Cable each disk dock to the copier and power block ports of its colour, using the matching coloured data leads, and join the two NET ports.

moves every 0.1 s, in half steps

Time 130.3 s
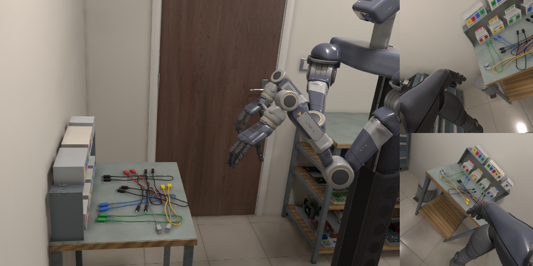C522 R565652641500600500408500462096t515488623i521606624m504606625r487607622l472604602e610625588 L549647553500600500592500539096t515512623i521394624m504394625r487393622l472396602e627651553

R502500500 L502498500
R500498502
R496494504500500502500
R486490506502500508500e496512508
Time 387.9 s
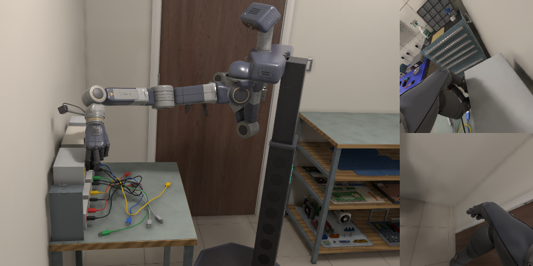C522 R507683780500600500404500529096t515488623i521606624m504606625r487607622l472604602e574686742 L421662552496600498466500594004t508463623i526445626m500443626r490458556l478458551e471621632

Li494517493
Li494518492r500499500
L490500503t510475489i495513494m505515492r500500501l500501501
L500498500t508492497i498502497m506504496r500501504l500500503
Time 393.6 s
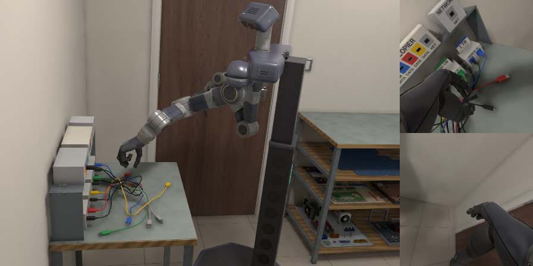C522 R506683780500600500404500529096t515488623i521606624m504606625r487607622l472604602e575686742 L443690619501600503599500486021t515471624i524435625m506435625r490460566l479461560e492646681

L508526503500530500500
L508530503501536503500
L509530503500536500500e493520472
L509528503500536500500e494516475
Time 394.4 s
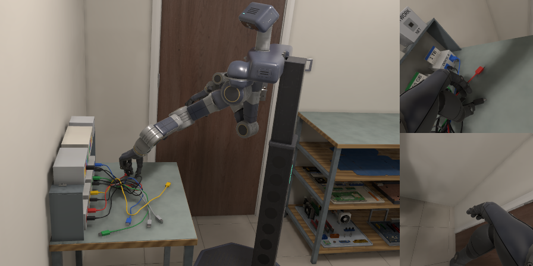C522 R506683780500600500404500529096t515488623i521606624m504606625r487607622l472604602e575686742 L446701620502600502580499440021t515471624i524435625m506435625r490460566l479461560e491655670

hold
hold
hold
L502514501501508503500t500497500i500501500
L500530500501518503500t501491498i499504499m500503499r500500498l500500499
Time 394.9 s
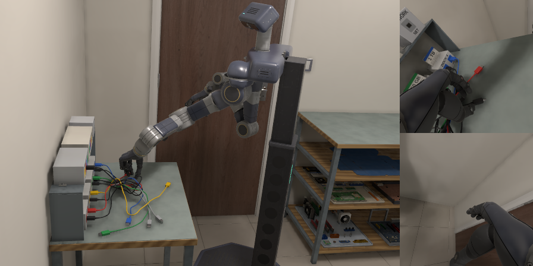C522 R506683780500600500404500529096t515488623i521606624m504606625r487607622l472604602e575686742 L446703621502600502578500437021t515471624i524435625m506435625r490460566l479461560e491656669

L500538500502520501500t500496499i500502500m500501500r500499500l500500499
L502538501500516500500t500502500i500499500r500500501l500500501e501510485
L502532501500508500500m500499501r500500501l500500501
L502522501
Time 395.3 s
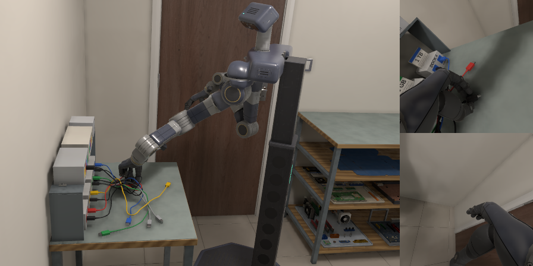C522 R506683780500600500404500529096t515488623i521606624m504606625r487607622l472604602e575686742 L446712621502600503570500428017t515469624i524436625m506436625r490460566l479461560e492658665

L502510501
L502502501
hold
hold
L503498499t500496500i500504500m500504500
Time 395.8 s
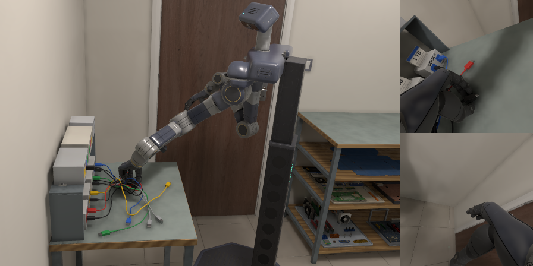C522 R506683780500600500404500529096t515488623i521606624m504606625r487607622l472604602e575686742 L446713621502600503570500428019t515470624i524436625m506436625r490460566l479461560e492659665

hold
Li500504500m500505500
Lt500497500i500504500m500505500
Lt500497500i500504500m500504500
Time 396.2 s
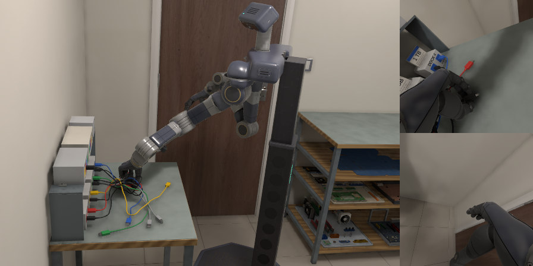C522 R506683780500600500404500529096t515488623i521606624m504606625r487607622l472604602e575686742 L446713621502600503570500428010t515466624i524440625m506442625r490460566l479461560e492659665

Lt500497500i500505500m500505500
L500498500t500501500i500501500m500501500
Lt500496499i499502499m500502499l500500499
Lt501490497i499503498m500503498r500500497l500500497
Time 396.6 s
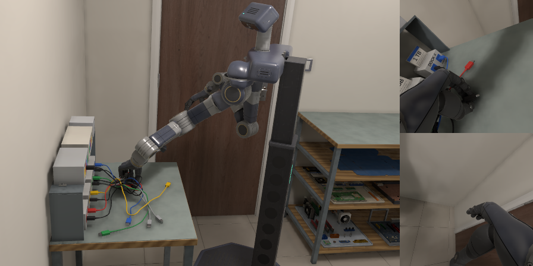C522 R506683780500600500404500529096t515488623i521606624m504606625r487607622l472604602e575686742 L446713621502600503570500429009t515467624i524442625m506444625r490460566l479461559e492659665

Lt501487496i499504498m500504497l501500497
Lr500500497
L503500499i499506498m499504498r500500497l501499497
Li499507498r500500497
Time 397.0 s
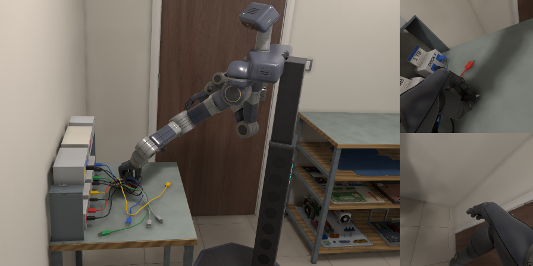C522 R506683780500600500404500529096t515488623i521606624m504606625r487607622l472604602e575686742 L446713621502600503570500429005t515463623i524441625m506445624r490460562l479460556e492659665

Lr500500497
Lm500503499r500500497l500500498
hold
Lt501496499i499503499m500501500r500500499
Lt500499500i499500500m500500499r500500501l500500501
Lt500502500i500498500m500499500
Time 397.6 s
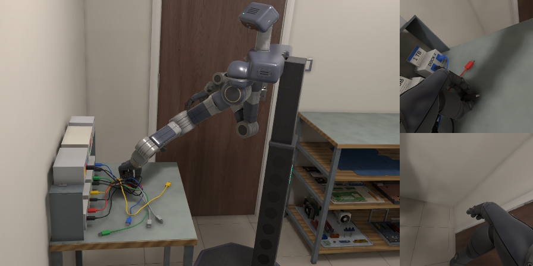C522 R506683780500600500404500529096t515488623i521606624m504606625r487607622l472604602e575686742 L446713621502600503570500429006t515464624i524441625m506445625r491460559l479460553e492659665

Lt500503500i500497500m500497500
Lt500504500i500496500m500496500r500500501
Lt500504500m500496500
Lm500495500r500500502l500500502
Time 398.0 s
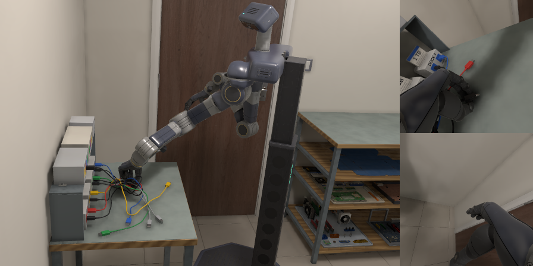C522 R506683780500600500404500529096t515488623i521606624m504606625r487607622l472604602e575686742 L446713620502600503570500429012t514467624i524438625m506442624r491460560l479460554e492659665

Li500499500m500495501l501501502
Lt501502501r500500502l501501503
Lr500500502
L502498501496502505500m500499500l500500502
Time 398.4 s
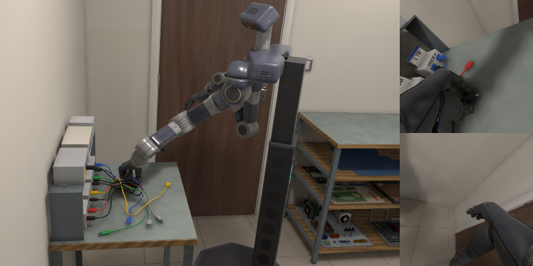C522 R506683780500600500404500529096t515488623i521606624m504606625r487607622l472604602e575686742 L446713620502600503570500429019t515470624i524436625m506437625r491460563l479461557e492659665

L505496504489504513500t500501500r499500502
L507494505482502519500l500500502
L507494505480502520500r500500502
L508496503486502516500
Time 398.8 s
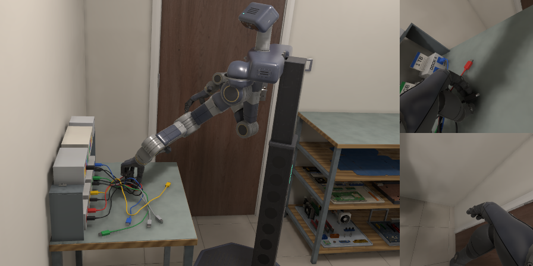C522 R506683780500600500404500529096t515488623i521606624m504606625r487607622l472604602e575686742 L446712621490599491568500427020t515471624i524436625m506436625r490460565l479461559e499662671

hold
hold
hold
hold
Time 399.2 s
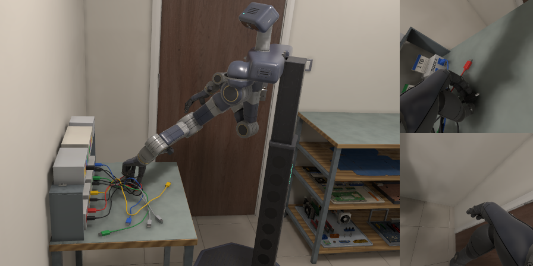C522 R506683780500600500404500529096t515488623i521606624m504606625r487607622l472604602e574686742 L446712621487598489568501427020t515471624i524436625m506436625r490460566l479461559e500663672

Lt500496500i500504500m501504500
Lt500495500i500505500
Lt500495500i500505500m500504500
Lt500495500i500505500m500505500
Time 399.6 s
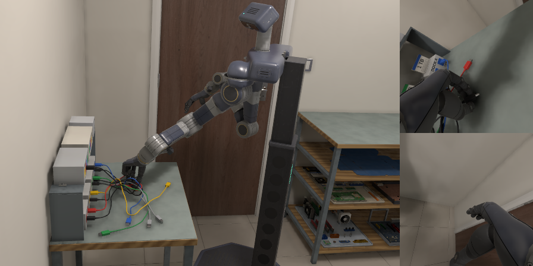C522 R506683780500600500404500529096t515488623i521606624m504606625r487607622l472604602e574686742 L446712621487598489568501427012t515467624i524440626m507440625r490460566l479461559e500663672

Lt500496500i500505500m500505500
Lt500501500i500501500m500505500
Lt500496499i499502499m500501499
Lt501491497i499504498m499501498r500499498l500500499
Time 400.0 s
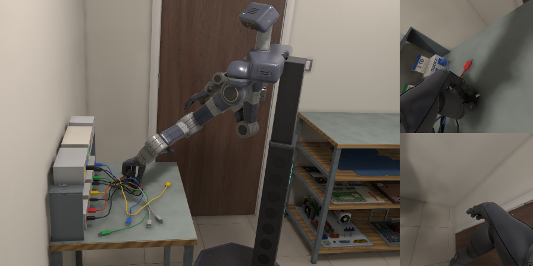C522 R506683780500600500404500529096t515488623i521606624m504606625r487607622l472604602e575686742 L446712621487598489568501427010t515468625i524442626m507443626r490460566l479461559e500662672

Lt501485496i499506498m499502498r500500497l500500497
Lt501487496m499504498l501500497
Lm500505498r500500497
Lr500500497l501499497
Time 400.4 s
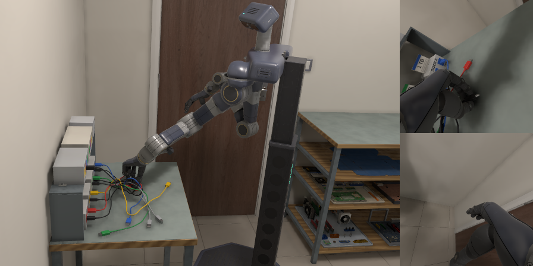C522 R506683780500600500404500529096t515488623i521606624m504606625r487607622l472604602e575686742 L446712621487598489568501427008t515465624i524442626m506442625r491460563l479461557e500663672

hold
Li499507498r499500497
Lr499500497l500500498
hold
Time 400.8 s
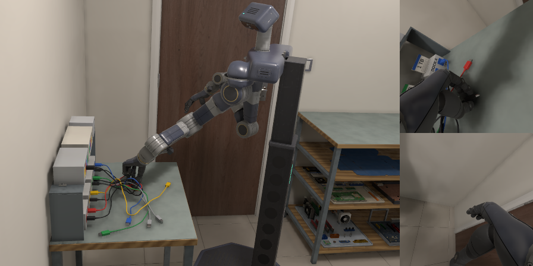C522 R506683780500600500404500529096t515488623i521606624m504606625r487607622l472604602e574686742 L446712621487598489568501427007t515465624i524442626m506442625r490460559l479460554e500663672

Lr500499498l500500498
hold
L503498499t502484495i498508497m499508497l500499499
L501494498t503477491i497512495m499511495r500498499
L501492498t503476490
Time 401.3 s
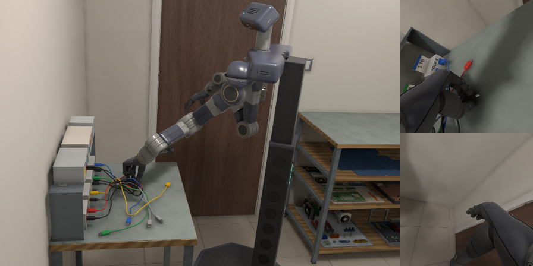C522 R506683780500600500404500529096t515488623i521606624m504606625r487607622l472604602e574686742 L446711621487598489568501427007t515465624i524443625m506443625r490458557l478459552e500662672

L501488498500496500500i497513495m500511495l500499499e493490506
L499486497500488500500r499499499
L499482497501476498500
L502480494503466497500
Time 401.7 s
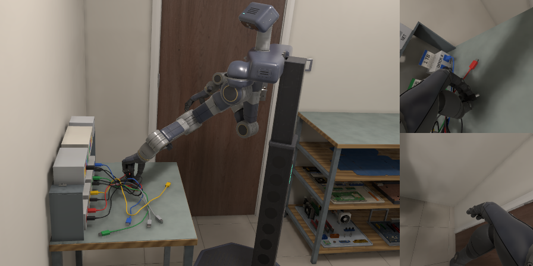C522 R506683780500600500404500529096t515488623i521606624m504606625r487607622l472604602e575686742 L446708620489599488577500436006t515464624i523443626m507443625r490457556l478458551e499660675

L503476492503464497500
L503474491503464497500e495474526
L504472489503464499500e493472525
L504468489503464499500e494474523
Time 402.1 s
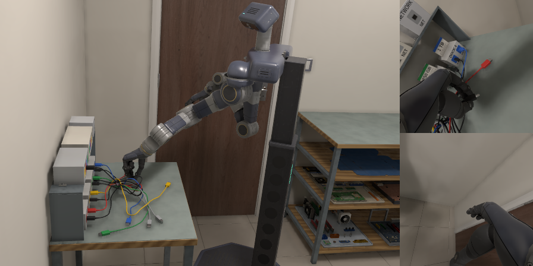C522 R506683780500600500404500529096t515488623i521606624m504606625r487607622l472604602e575686742 L446702618494599488592500461006t515464624i523443626m507443625r489457556l478458551e498655680

L506466485503464499500e494474521
L506466483503464499500e492472516
L505466481504464500500e490470516
L503466480504464500500
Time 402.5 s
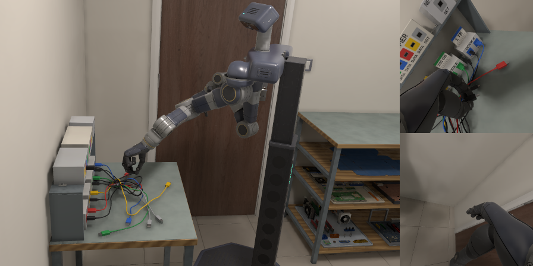C522 R506683780500600500404500529096t515488623i521606624m504606625r487607622l472604602e574686742 L447695614498599490599501488006t515464624i523443626m507443625r489457556l478458551e496649684

L503464480503466499500
L503466480503466499500
L503466480504464501500
L504466478504464501500e490466511
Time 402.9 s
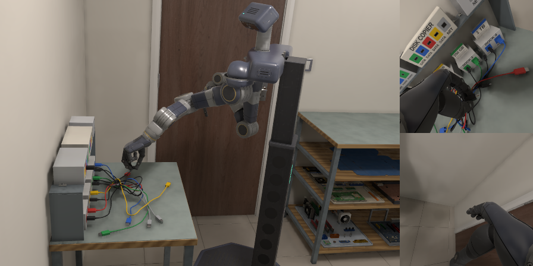C522 R506683780500600500404500529096t515488623i521606624m504606625r487607622l472604602e575686742 L448687610501600493599500515006t515464624i523443626m507443625r489457556l478458551e495643686

L505468476504464501500e488464510
L503468475504464501500e488466508
L503468475502464501500e492470505
L503468474502464501500m498512494e492470505
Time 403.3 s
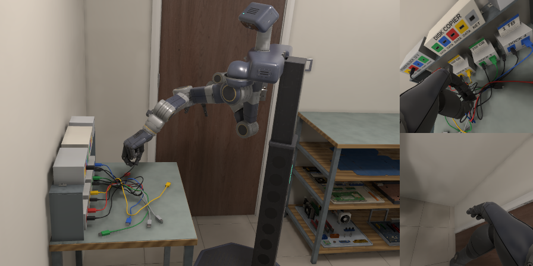C522 R506683780500600500404500529096t515488623i521606624m504606625r487607622l472604602e574686742 L448680605502600496591500542006t515464624i523443626m507442625r489457556l478458551e492635688

L503470474503464503500e490472503
L503472474503464503500e491474501
L504474472501466503500e491476497
L503474469501466503500
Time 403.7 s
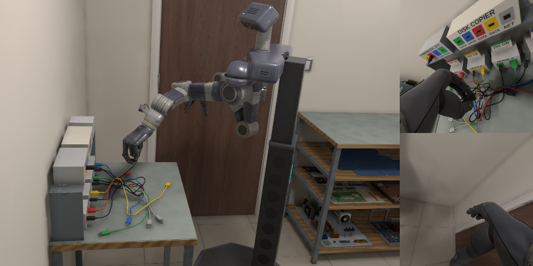C522 R506683780500600500404500529096t515488623i521606624m504606625r487607622l472604602e574686742 L449674598500600498576501565006t514464624i523443626m505442625r489457556l478458551e490629688

L503474469503464503500
L503474469503464503500
L503474469501464503500
L503476469500464504500
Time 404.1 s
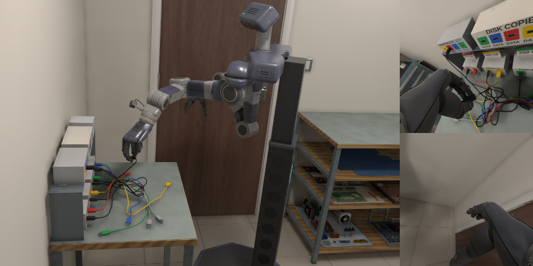C522 R506683780500600500404500529096t515488623i521606624m504606625r487607622l472604602e574686742 L448670593498600500558501582006t514464624i523443626m505442625r489457556l478458551e487625686

L503478469500464504500
L501478468500464504500e487486484
L500478466500464504500
L498480465500464504500
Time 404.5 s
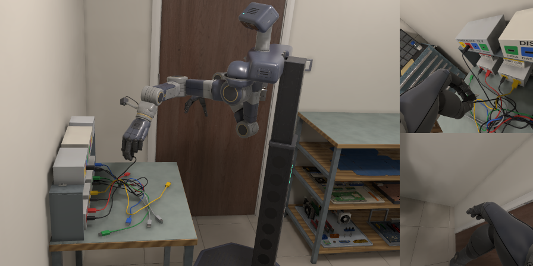C522 R506683780500600500404500529096t515488623i521606624m504606625r487607622l472604602e574686742 L448664584494600500529502596006t514464624i523443626m505443625r489457556l478458551e484622683

L497484467500464504500
L496486471500464506500
L493488472500464506500
L492492476500464504500
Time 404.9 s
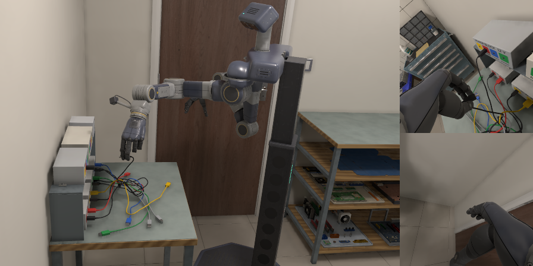C522 R506683780500600500404500529096t515488623i521606624m504606625r487607622l472604602e574686742 L446662578490600498502502600006t515464624i523443626m505443625r489457556l478458551e481623678

L492494480499464504500e489504479
L494496483498466506500
L493496485498470506500
L494498487499478502500
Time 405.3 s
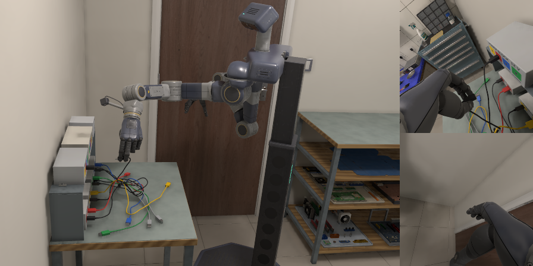C522 R506683780500600500404500529096t515488623i521606624m504606625r487607622l472604602e574687742 L443662574488599494477503597006t515464624i523443626m505443625r489457556l478458551e479625673

L498498489
L498498493501498503500
hold
L503496499500500500500
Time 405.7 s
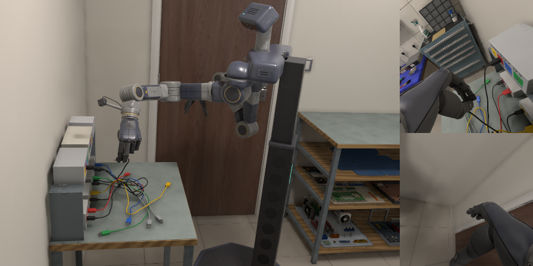C522 R506683780500600500404500529096t515488623i521606624m504606625r487607622l472604602e574687742 L443662573488599494475503597006t515464624i523443626m505443625r489457556l478458551e478625671

hold
L502498501
L496498500t503475490m500512494
L482498498500502500500t503474489i498514494
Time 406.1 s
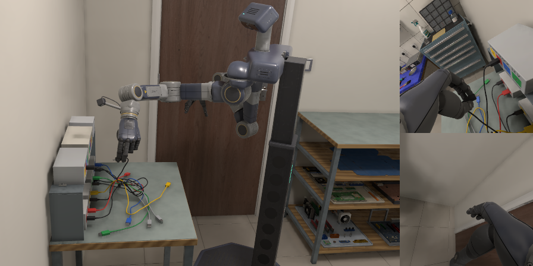C522 R506683780500600500404500529096t515488623i521606624m504606625r487607622l472604602e574687742 L441661572488599494475503597006t515464624i523443626m506443625r489457556l478458551e477625671

L468498495
L457498495500502500500
L452498493500504500500
L449498494e489490472
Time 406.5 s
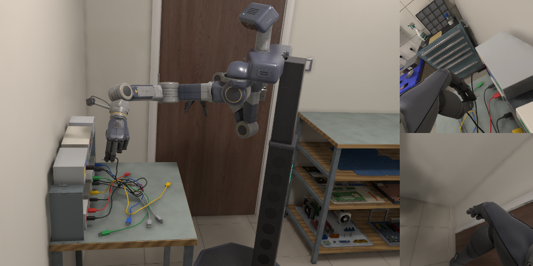C522 R506683780500600500404500529096t515488623i521606624m504606625r487607622l472604602e574687742 L431662571488599494477503597006t514464624i523443625m506443625r489457556l478458551e475625665

L455498494e490488475
L467498496
L479498499
L492498499499502502500
